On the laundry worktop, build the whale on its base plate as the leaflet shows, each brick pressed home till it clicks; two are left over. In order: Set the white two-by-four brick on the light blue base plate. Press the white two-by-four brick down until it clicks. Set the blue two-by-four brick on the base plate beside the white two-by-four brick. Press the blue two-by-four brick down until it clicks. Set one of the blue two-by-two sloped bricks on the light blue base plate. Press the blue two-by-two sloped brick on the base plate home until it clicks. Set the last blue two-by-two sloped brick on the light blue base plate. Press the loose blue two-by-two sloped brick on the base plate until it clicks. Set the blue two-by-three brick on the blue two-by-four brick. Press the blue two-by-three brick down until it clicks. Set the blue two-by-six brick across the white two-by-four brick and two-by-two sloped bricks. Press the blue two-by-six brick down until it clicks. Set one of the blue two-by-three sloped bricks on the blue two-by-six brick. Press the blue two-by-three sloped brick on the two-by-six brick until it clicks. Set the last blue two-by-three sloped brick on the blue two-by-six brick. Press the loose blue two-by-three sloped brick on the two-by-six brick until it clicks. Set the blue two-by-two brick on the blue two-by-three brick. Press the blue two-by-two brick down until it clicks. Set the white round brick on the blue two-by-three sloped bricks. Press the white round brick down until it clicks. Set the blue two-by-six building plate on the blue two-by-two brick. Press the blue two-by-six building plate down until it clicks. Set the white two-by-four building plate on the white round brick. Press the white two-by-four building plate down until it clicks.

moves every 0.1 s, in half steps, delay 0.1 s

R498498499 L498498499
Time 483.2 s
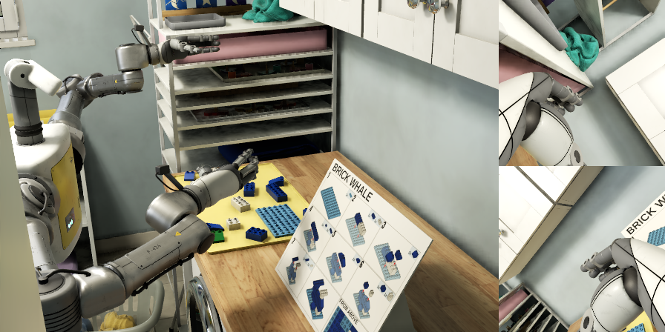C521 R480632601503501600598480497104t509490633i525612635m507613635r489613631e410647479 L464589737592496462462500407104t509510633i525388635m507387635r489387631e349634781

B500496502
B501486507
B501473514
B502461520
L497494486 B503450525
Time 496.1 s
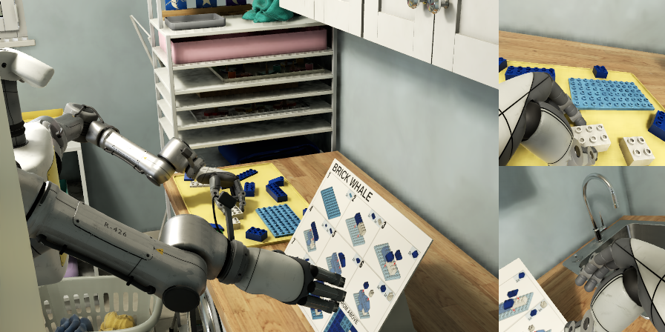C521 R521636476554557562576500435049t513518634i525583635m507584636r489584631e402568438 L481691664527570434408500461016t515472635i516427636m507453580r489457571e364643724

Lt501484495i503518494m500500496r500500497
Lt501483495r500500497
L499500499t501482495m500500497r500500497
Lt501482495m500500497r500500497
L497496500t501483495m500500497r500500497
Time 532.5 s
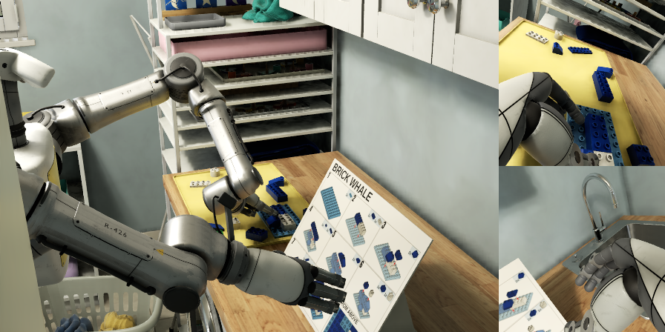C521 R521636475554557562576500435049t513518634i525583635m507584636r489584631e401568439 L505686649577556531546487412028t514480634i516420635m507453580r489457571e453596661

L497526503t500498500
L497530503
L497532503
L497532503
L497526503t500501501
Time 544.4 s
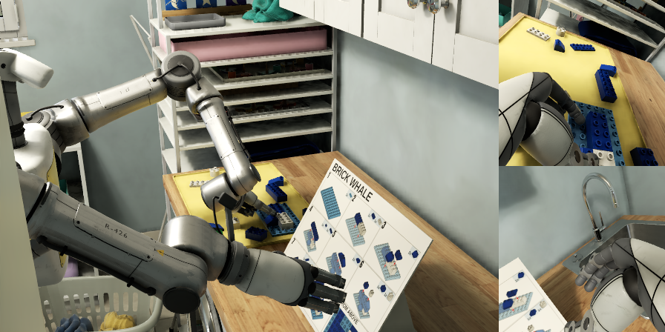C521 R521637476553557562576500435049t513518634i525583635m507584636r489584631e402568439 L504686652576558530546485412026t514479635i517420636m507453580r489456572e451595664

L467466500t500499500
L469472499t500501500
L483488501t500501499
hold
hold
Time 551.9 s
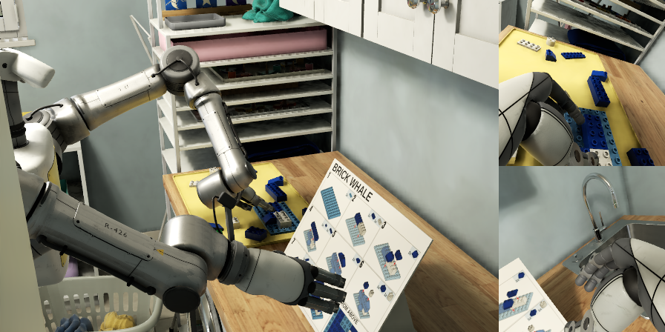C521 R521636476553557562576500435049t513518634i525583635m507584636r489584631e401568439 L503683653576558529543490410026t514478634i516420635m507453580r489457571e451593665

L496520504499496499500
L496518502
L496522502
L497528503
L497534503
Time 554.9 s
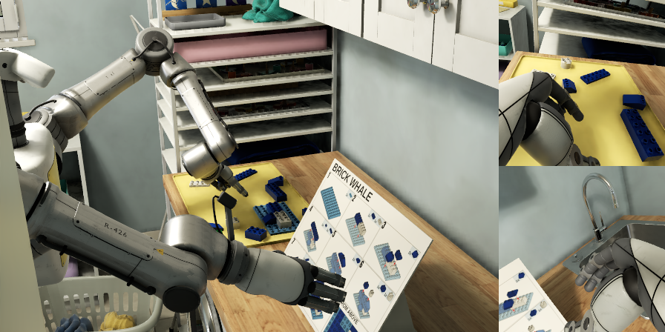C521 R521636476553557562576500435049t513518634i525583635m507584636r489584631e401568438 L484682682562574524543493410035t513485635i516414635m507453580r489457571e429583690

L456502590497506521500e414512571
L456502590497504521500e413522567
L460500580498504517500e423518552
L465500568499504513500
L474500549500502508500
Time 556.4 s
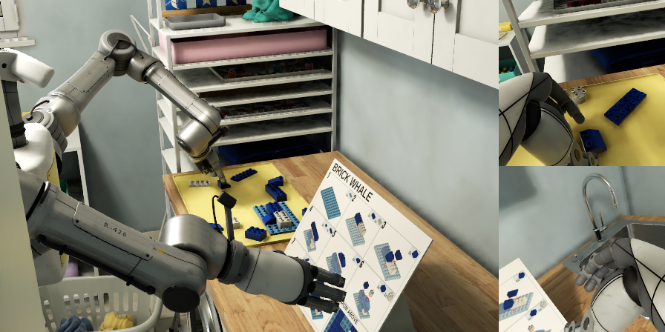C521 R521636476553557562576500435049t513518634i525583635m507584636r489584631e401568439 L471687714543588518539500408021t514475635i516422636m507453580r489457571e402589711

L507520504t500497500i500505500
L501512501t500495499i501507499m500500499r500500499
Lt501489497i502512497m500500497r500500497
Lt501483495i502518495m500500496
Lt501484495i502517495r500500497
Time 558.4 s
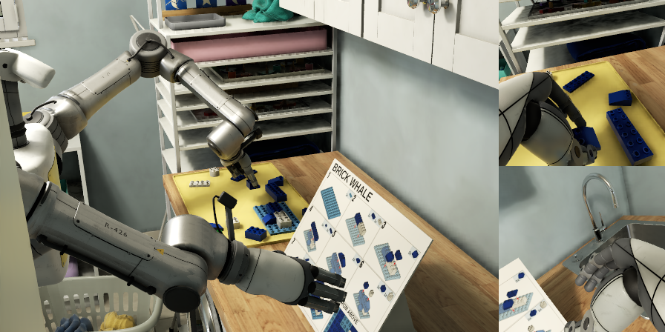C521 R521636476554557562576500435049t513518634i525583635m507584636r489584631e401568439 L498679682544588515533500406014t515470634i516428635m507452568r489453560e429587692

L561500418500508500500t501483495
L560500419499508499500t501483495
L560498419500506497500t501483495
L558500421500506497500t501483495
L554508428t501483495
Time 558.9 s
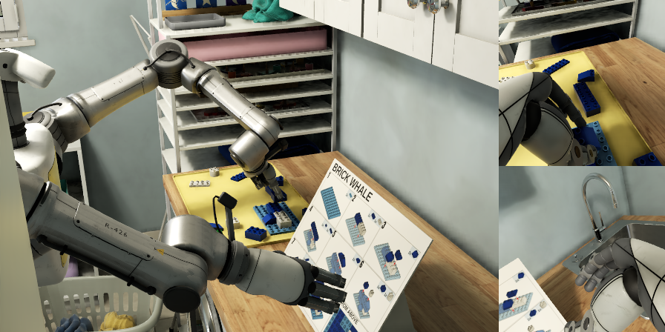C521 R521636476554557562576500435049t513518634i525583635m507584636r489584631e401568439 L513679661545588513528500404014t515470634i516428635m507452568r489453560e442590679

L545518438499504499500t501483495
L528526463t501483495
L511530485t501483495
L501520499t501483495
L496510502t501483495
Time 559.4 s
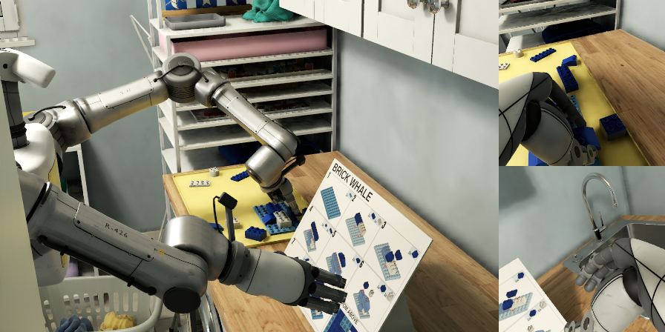C521 R521637476553557562576500435049t513518634i525583635m507584636r489584631e401568439 L522686650545588512526500403014t515470634i516428635m507452568r489453560e451597667

L496502502500500500500t501483495
Lt501483495
Lt501483495
Lt501483495
Lt501483495
L492502506t501483495
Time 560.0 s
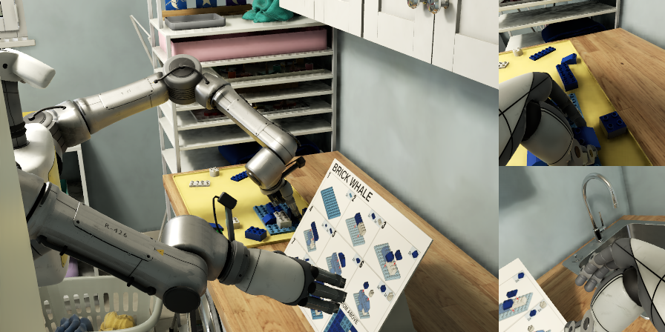C521 R521636476553557562576500435049t513518634i525583635m507584636r489584631e401568439 L522686650545588512526500403014t515470634i516428635m507452568r489453560e452598666

L489506509t501483495
L489506509t500483495
L492504509t500483495
L493504505t500483495
L494504503t500483495
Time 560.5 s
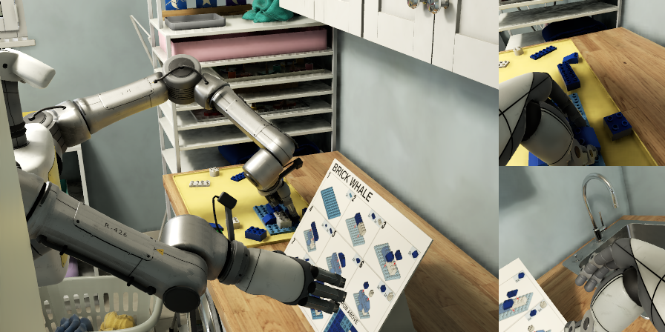C521 R521636476553557562576500435049t513518634i525583635m507584636r489584631e401568439 L520688652545588512526500403014t515470634i516428635m507452568r489453560e451598668

Lt500483495
Lt500484496
Lt500483495
Lt500483495
Lt500487497i502513497
Lt500496499i501504499
L497498500t500501500i500499500
hold
Lt500501500i500499500
hold
Lt500503500i500497500
Lt499507500i500493500m500501504r500501503
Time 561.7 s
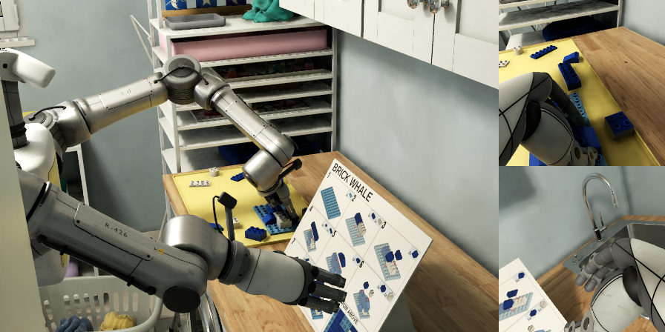C521 R521636476553557562576500435049t513518634i525583635m507584636r489584631e401568439 L520688652545588512526500403018t515473634i516426635m507452568r489453560e451599668

Lt499506500m500501506r500503506
Li500496500m500500506r500503507
Lm499500507r500502507
Li500501500m499500506r500501505
Lm500501505
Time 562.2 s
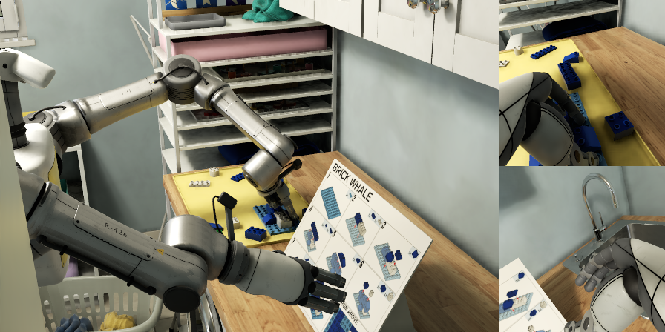C521 R521636476553557562576500435049t513518634i525583635m507584636r489584631e401568439 L520688652545588512526500403027t514479634i516419636m507452574r489456567e451599668

L497498503m500500502r500500502
L497494503m500500502
L496480504
L495468509496500499500e492478506
L488472522490500496500
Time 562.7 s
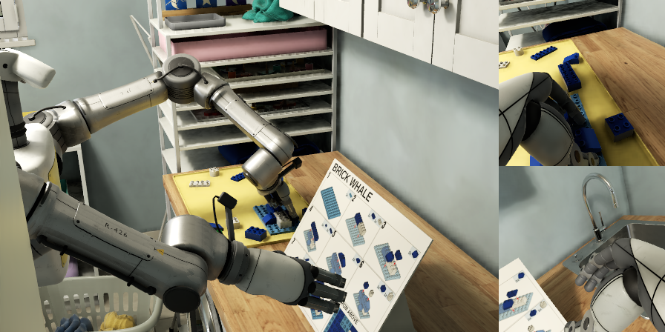C521 R521636476553557562576500435049t513518634i525583635m507584636r489584631e401568439 L520687652545588512526500403026t514479634i516420636m507453580r489457571e450597668

L485486535486500495500
L485502532484500497500
L488514525489500498500
L494518513
L497518503
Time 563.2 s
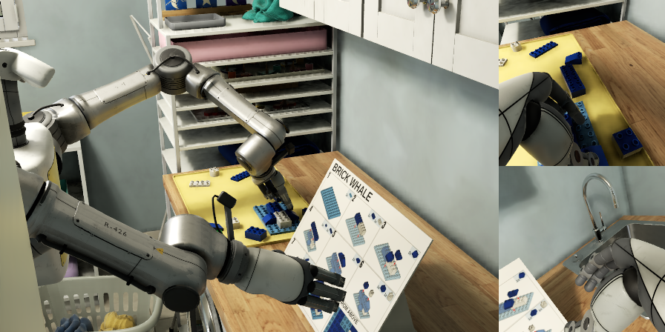C521 R521636476553557562576500435049t513518634i525583635m507584636r489584631e401568439 L517685658548588502526488404027t514480634i516420636m507453580r489457571e444595678

L497522500500500500500
L499526501t500498500
L499532504
L499536504
L497536503
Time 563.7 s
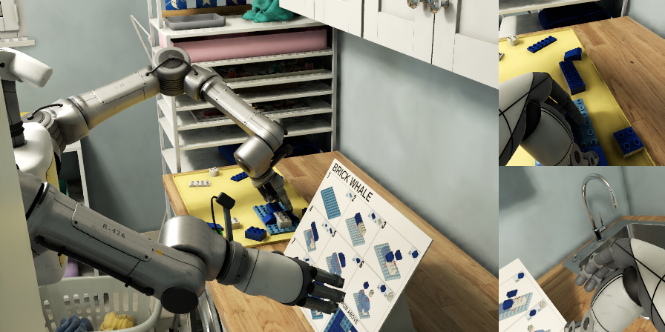C521 R520636475554557562576500435049t513518634i525583635m507584636r489584631e402568439 L518686658550587500526486404025t514478633i516420636m507453580r489457571e444596679

Lt500500501
L497524503
L497512503t500501502
L497500503
L494488503
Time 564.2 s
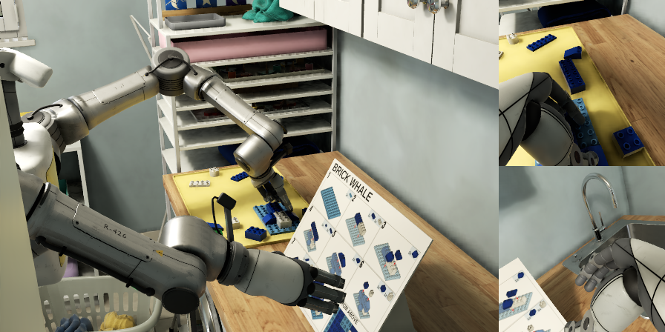C521 R521637476553557562576500435049t513518634i525583635m507584636r489584631e402568439 L517686658549587500526485405026t514478634i516420636m507453580r489457571e443596680

L480476504
L466466505
L472476504t500500499
hold
hold
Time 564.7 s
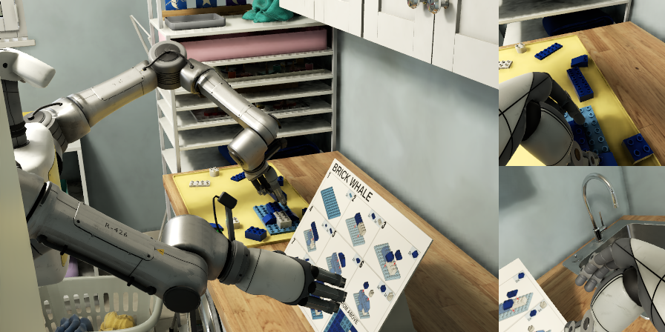C521 R521636476554557562576500435049t513518634i525583635m507584636r489584631e401568439 L513681659548587502526488404026t514479635i516420636m507453580r489457571e441591682

hold
hold
hold
L488492492501506499500t499503500i500497500
L482488481501512496500t499506500i500494500
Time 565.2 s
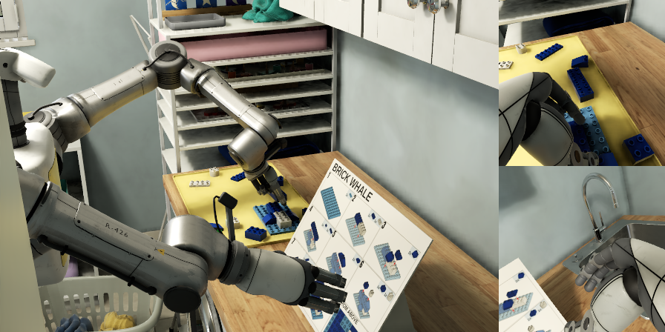C521 R521636476553557562576500435049t513518634i525583635m507584636r489584631e401568439 L513681659548588502526488404026t514479634i516420636m507453580r489457571e441591681

L474486472504520493500t499506500i500494500
L470486468505526491500
L469488466507530490500
L469492466505532488500
L469498466504534487500
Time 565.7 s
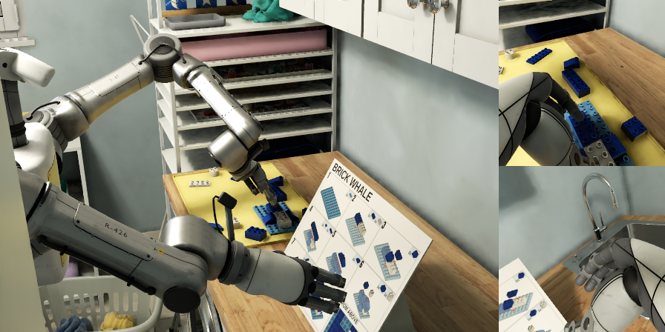C521 R521636476553557562576500435049t513518634i525583635m507584636r489584631e401568438 L507678651554584495506491401035t513485634i516414636m507453580r489457571e438586682

L470502468504534487500
L470504468504534487500e494492500
L470508468502534489500
L470512468501534487500
L470516468499532486500
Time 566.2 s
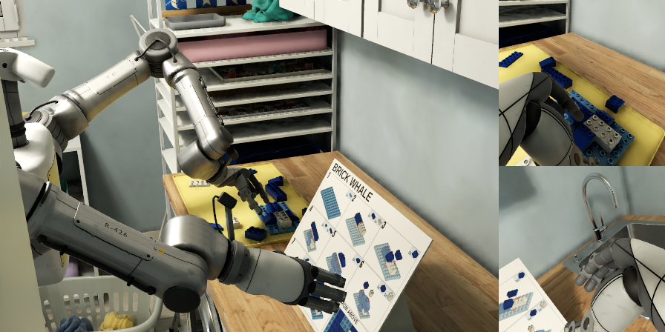C521 R521636476553557562576500435049t513518634i525583635m507584636r489584631e401568439 L499679640559577478470496405035t513485634i516414636m507453580r489457571e435584685

L469518469498530487500
L472518472499526489500
L479518476500520492500
L483516480500514494500
L488508489498508496500
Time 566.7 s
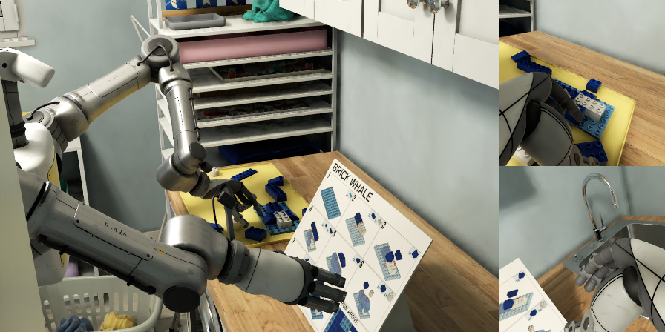C521 R521636476553557562576500435049t513518634i525583635m507584636r489584631e401568439 L493683632560571464449500414035t513485634i516414636m507453580r489457571e436590686

hold
hold
hold
L507510498500498503500t501497500i500502500
L517520493t501493500i500505500
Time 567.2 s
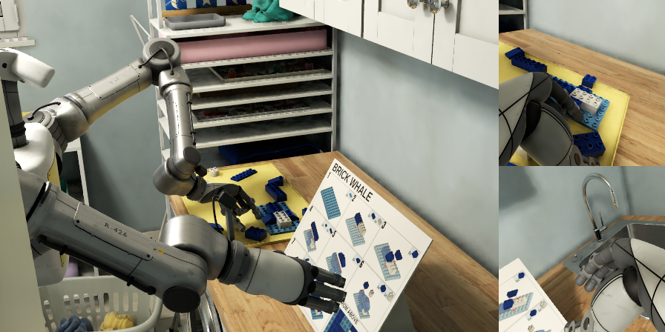C521 R521636476553557562576500435049t513518634i525583635m507584636r489584631e401568439 L492684631560571462447500415035t513485634i516414636m507453580r489457571e437591686

L518528492500498500500t502490500i500509500
L514528494t502490500i500511500e522524485
L507522495t501491500i500511500e516516488
L501510499t501492500i500508500
L497504500t500498500i500506500
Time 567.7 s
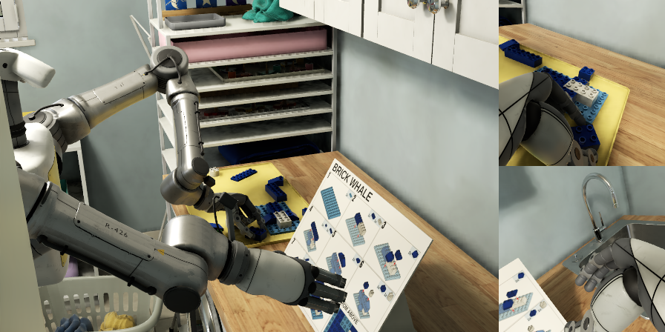C521 R521637476553557562576500435049t513518634i525583635m507584636r489584631e401568439 L496691629560571463448500415018t515473634i516425636m507453580r489457571e441596683

Li501505499
Lt500493498i501511497m500500498r500500498
Lt501485496i502516495m500500496r500500497
Lt501483495i502516495r500500497
L496496502t501482495i502517495m500500497r500500497
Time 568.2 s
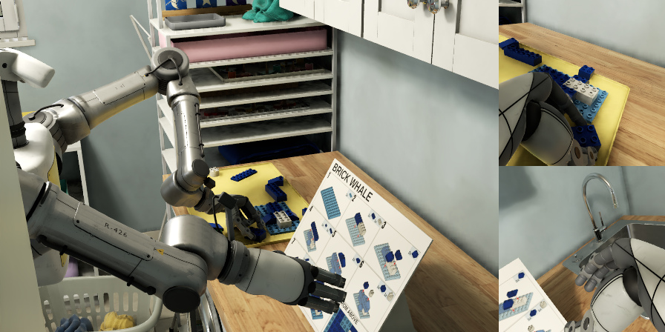C521 R521636476553557562576500435049t513518634i525583635m507584636r489584631e401568439 L496691629560571463448500415015t515472634i517429635m507453578r489457570e441596683

L496486502t501483495m500500497r500500497
L499472504500502500500t501483495m500500497r500500497
L504458514500510500500t501483495m500500497r500500497
L507450528500520500500t501483495m500500497r500499497
L514456545500530500500t501483496m500500497r500499497e428452553
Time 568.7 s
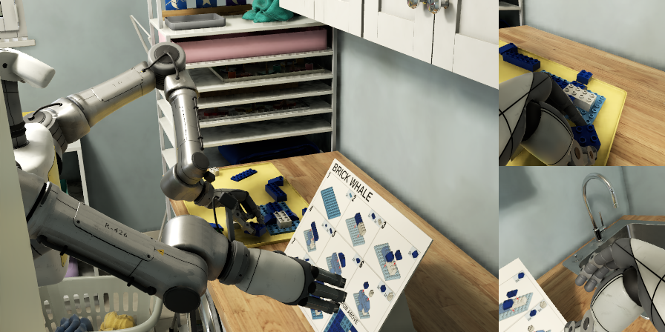C521 R521637476553557562576500435049t513518634i525583635m507584636r489584631e401568439 L497686630559571461445500416014t515471634i516429635m507453574r489457565e438592685

L517466559500534500500t501483496m500500497r500499497
L519478563500536500500t501483496m500500497r500499498e417490568
L519488563500538500500t501483495m500499497e421514569
L520496561499538499500t501483495r500498499e434526559
L520498564499536499500t501483495e450522541
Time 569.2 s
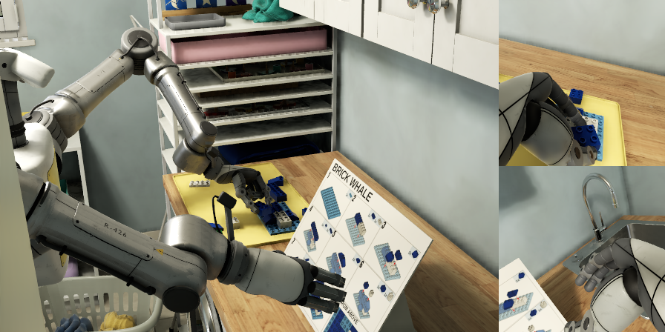C521 R521636476553557562576500435049t513518634i525583635m507584636r489584631e402568438 L502679644542571444420500440015t515471634i516429635m507452568r489455561e414587704

L520498564500536500500t501483495e466508523
L522498565500536500500t501483495e489500506
L523500567499534499500t501483495
L522502563499530499500t501483495
L514510545500518500500t501483496e529500483
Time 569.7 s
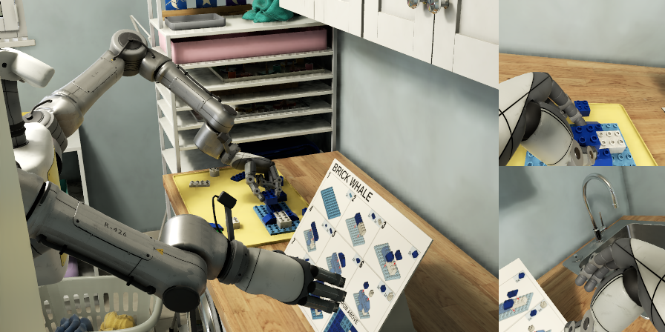C521 R521636476554557562576500435049t513518634i525583635m507584636r489584631e402568438 L507679659524571434406500465015t515471634i516429635m507452568r489453560e410587707

L507516528500508500500t501483496e526506486
L503512511t501483496e517510493
L499508504t501483495e508510500
Lt501483495
Lt501483495
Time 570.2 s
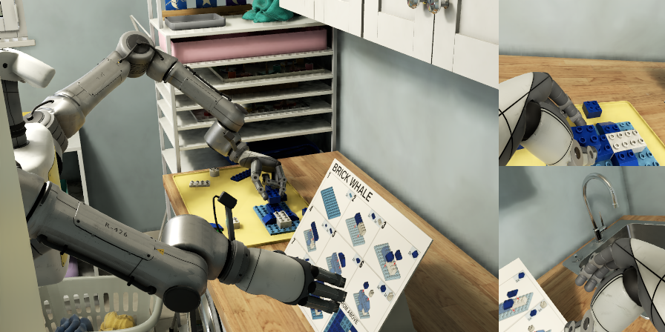C521 R521636476554557562576500435049t513518634i525583635m507584636r489584631e401568439 L509682666518571432403500474015t515471634i516429635m507452568r489453560e414588705

Lt501483495
Lt501483495
Lt501483495
Lt501483495
L497500500500498500500t500483495
L496504502500496500500t500483496
L496508502500496500500t500483496
L497506503t500483495
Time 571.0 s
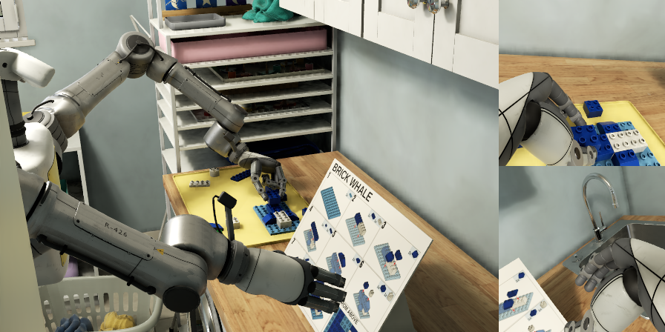C521 R521636476553557562576500435049t513518634i525583635m507584636r489584631e401568438 L509683666519571432404500473015t515471634i516429635m507452568r489453560e414589705

L497504503500498500500t500483495
L497502503t500483495
L496502502t500483495
Lt500483495
Lt500483495
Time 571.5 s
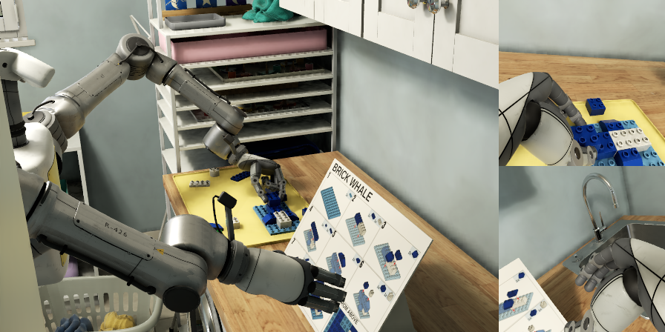C521 R521636476553557562576500435049t513518634i525583635m507584636r489584631e401568438 L509684666520571432404499471015t515471634i516429635m507452568r489453560e414590706

Lt500483496
Lt500483496
Lt500491498i502509498
Lt500500499i500500501
Lt500501500i500499500
hold
Lt500501500i500500499
Lt500501500i500499500
Lt499505500i500495500m500500501
Lt499506500i500492500m500501506r500502505
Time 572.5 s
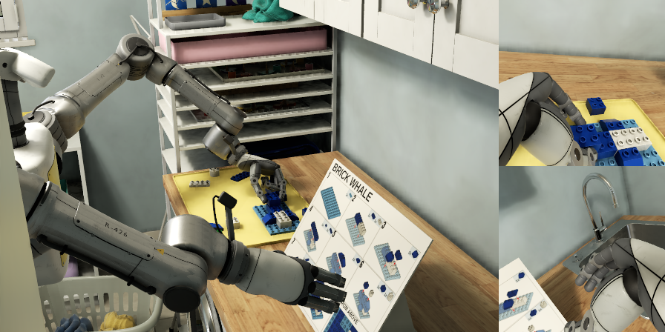C521 R521636476553557562576500435049t513518634i525583635m507584636r489584631e401568438 L509684666520571432404499471019t515474634i516426635m507452568r489453560e414590706

Lt499505500i500494500r500503507
Lt500502500m500500506r500503507
Lm500500506r500501506
Lm500500506r500500504
Lr500500503
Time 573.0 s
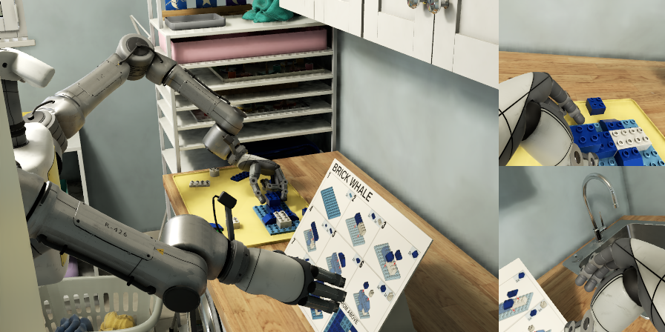C521 R521636476553557562576500435049t513518634i525583635m507584636r489584631e401568438 L509684666520571432404499471027t514479634i516420636m507452575r489457568e414590706

L497496500
L499486501m500500501
L500470500
L510466501497500506500
L526476504496500513500
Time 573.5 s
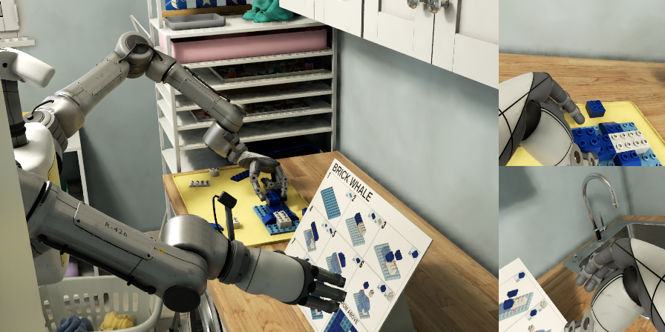C521 R521636476553557562576500435049t513518634i525583635m507584636r489584631e401568438 L509681667520571432404499471027t514479634i516420636m507453580r489457571e413588705

L533492505497500516500
L526510504496500513500
L514518502498500509500
L503518503
L497516503
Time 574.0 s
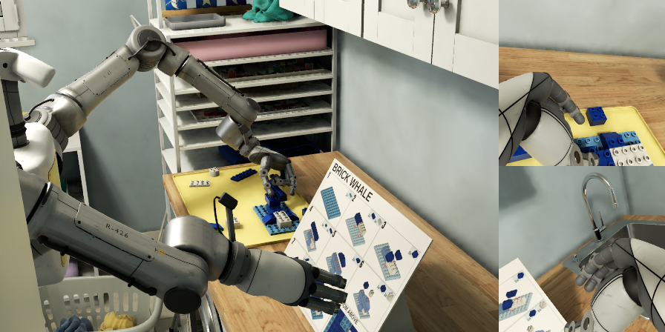C521 R521637476553557562576500435049t513518634i525583635m507584636r489584631e402568439 L515681667512570430405488472027t514479634i516420636m507453580r489457571e424583695

L496520502
L497526500t500499501
L499532499
L497534497
hold
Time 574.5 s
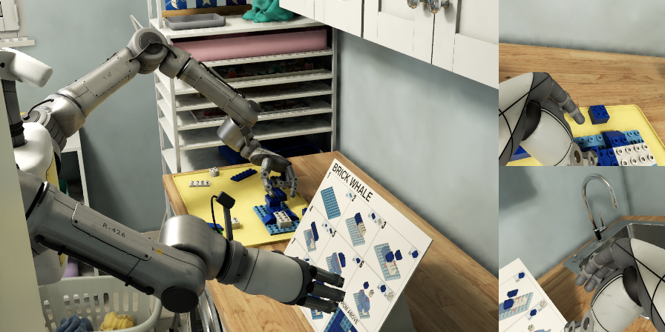C521 R520636476554557562576500435049t513518634i525583635m507584636r489584631e402568438 L515682668511570429405487471025t514477633i516420636m507453580r489457571e426584694

L497526497t499503501
L498514496
L498502496t499504501
L496490496
L496478504
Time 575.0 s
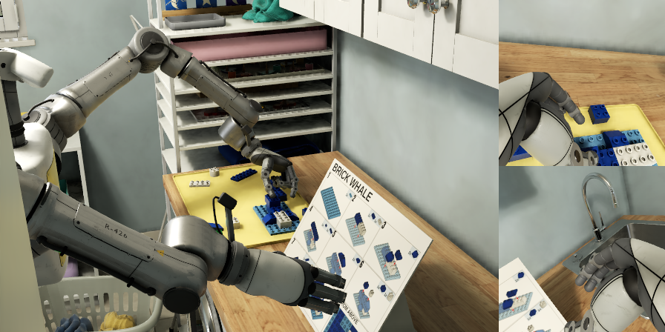C521 R521637476553557562576500435049t513518634i525583635m507584636r489584631e402568438 L515682668510570430405485472025t514478634i516420636m507453580r489457571e426583693

L498464523
L499468528t500499500
hold
L499498504
hold
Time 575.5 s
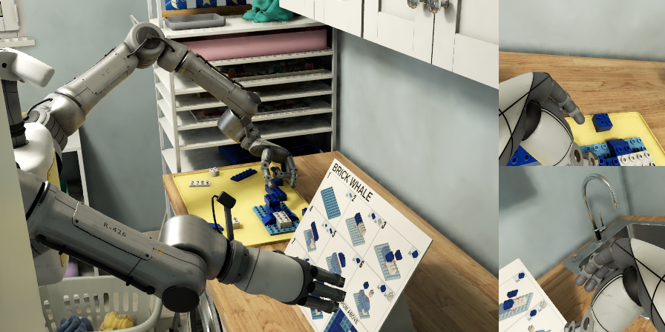C521 R521636476554557562576500435049t513518634i525583635m507584636r489584631e401568438 L516677672512570430405487471027t514479635i516420636m507453580r489457571e424580694

hold
L495502514501500499500t500503500i500497500
L492506530506500497500t499506500i500494500
L488510546508498497500
L486512557511498497500
